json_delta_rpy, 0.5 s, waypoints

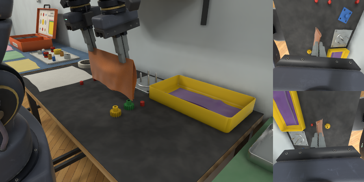R 411 -113 1005, 20 -1 -98, -98 8 -20, 2. L 426 66 1006, 20 -2 -98, 98 -7 20, 2. Base. Camera 60 -515 1144, 64 65 -41, 71 -71 -1

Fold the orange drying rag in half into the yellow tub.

{"right": {"position": {"x": 16.8, "y": -68.0, "z": 0.8}, "rotation": {"roll": -0.9, "pitch": -8.3, "yaw": 0.2}, "grip": 0.04}, "left": {"position": {"x": 15.5, "y": -67.9, "z": 0.3}, "rotation": {"roll": -0.9, "pitch": -8.2, "yaw": 0.3}, "grip": 0.01}, "base": {"forward": 0.6, "left": -0.8, "turn_left": 0.0}}
